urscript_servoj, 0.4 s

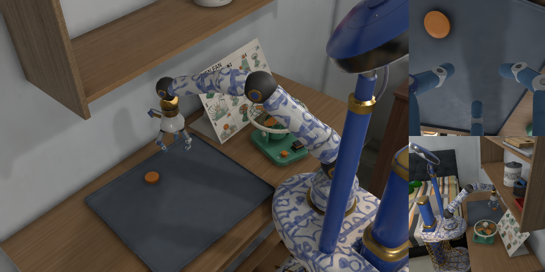R joints -31 45 0 66 0 71 127, 552 293 139, -1 -2 -100, -10 -99 2, 67, tips 0 -42 147, 36 21 146, -36 21 146. Torso joints 524. Base. Camera -500 849 1190, 64 -41 -65, -58 -82 -4
servoj([-0.5458, 0.7793, -0.0086, 1.1464, -0.0044, 1.2379, 2.2108])
rq_move(135)
set_thumb([0.000, -0.042, 0.147])
set_index([0.036, 0.021, 0.146])
set_middle([-0.036, 0.021, 0.146])
set_torso([0.524])
set_base([0.000, 0.000, 0.0000])

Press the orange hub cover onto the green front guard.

servoj([-0.6430, 1.1381, -0.0075, 0.6563, 0.0027, 1.3532, 2.3002])
rq_move(134)
set_thumb([0.000, -0.041, 0.146])
set_middle([-0.035, 0.020, 0.146])
